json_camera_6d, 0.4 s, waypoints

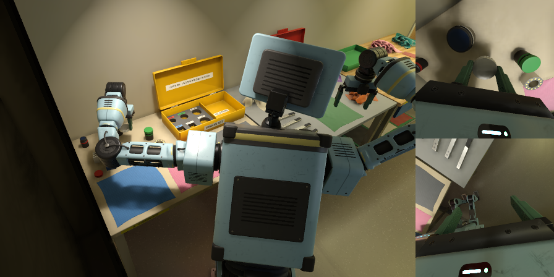R 595 -140 1137, -4 74 67, 99 10 -5, 110. L -404 -55 1330, -3 75 66, 100 7 -4, 50. Base. Camera 1742, 4 -75 -67
{"right": {"position": [0.595, -0.140, 1.137], "rotation": [0.103, -0.661, 0.743, 0.994, 0.096, -0.053], "gripper": 0.110}, "left": {"position": [-0.404, -0.055, 1.330], "rotation": [0.070, -0.660, 0.748, 0.997, 0.066, -0.035], "gripper": 0.050}, "base": [0.000, 0.000, 0.000]}

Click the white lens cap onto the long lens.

{"right": {"position": [0.595, -0.140, 1.137], "rotation": [0.103, -0.661, 0.743, 0.994, 0.096, -0.053], "gripper": 0.110}, "left": {"position": [-0.434, -0.079, 1.341], "rotation": [-0.112, -0.663, 0.740, 0.993, -0.052, 0.103], "gripper": 0.040}, "base": [0.000, 0.000, 0.000]}
